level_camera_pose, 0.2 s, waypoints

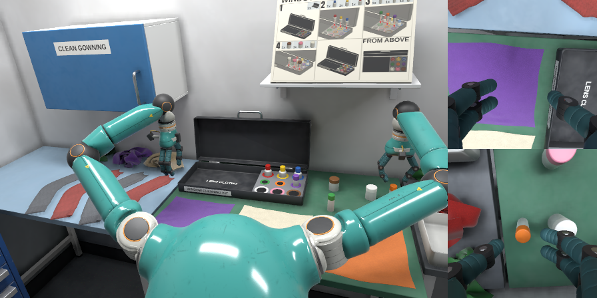R 542 598 971, 0 100 1, -94 0 33, 43, tips 0 -31 146, 12 29 147, -12 30 147. L -224 530 1037, 0 100 0, 33 0 94, 59, tips 0 39 145, 12 -38 147, -12 -37 146. Base. Camera 698, -3 42 91, 100 8 0
R636650493500600501406500533043t500500500i500500500m500500500 L444633509500600500533500594059t500500500i500500500m500500500 B500500500

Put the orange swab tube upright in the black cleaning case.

R636650493500600501406500533042 L444633509500600500533500594060
